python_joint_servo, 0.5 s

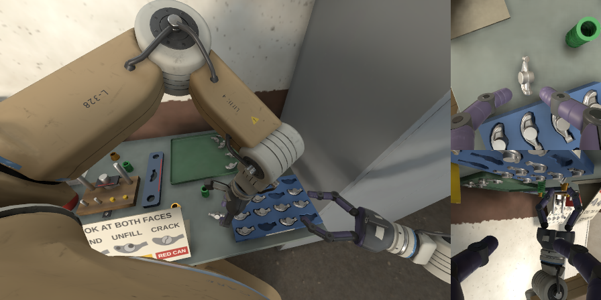R joints 78 57 -119 113 11 27 -31, 340 -92 948, 9 98 -18, -100 9 0, 60, tips 0 -39 146, 0 38 147. L joints 111 -10 -118 107 -69 21 40, 269 119 871, -10 30 -95, 95 31 0, 30, tips 0 23 146, 0 -23 147. Torso joints 478. Base. Head 25 47. Camera 95 31 1347, 62 29 -73, 42 -91 0
right.servo_j([1.367, 1.001, -2.082, 1.978, 0.197, 0.465, -0.535])
right.gripper.move(0.060)
right.move_thumb(0.000, -0.039, 0.146)
right.move_index(0.000, 0.038, 0.147)
left.servo_j([1.931, -0.169, -2.061, 1.869, -1.206, 0.371, 0.691])
left.gripper.move(0.030)
left.move_thumb(0.000, 0.023, 0.146)
left.move_index(0.000, -0.023, 0.147)
torso.move(0.478)
base.move(0.000, 0.000, 0.000)
head.move(0.431, 0.820)

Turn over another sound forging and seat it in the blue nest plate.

right.servo_j([1.361, 1.000, -2.082, 1.977, 0.204, 0.465, -0.544])
left.servo_j([1.906, -0.167, -2.081, 1.875, -1.198, 0.340, 0.687])
left.move_thumb(0.000, 0.023, 0.147)
left.move_index(0.000, -0.022, 0.147)
head.move(0.428, 0.819)
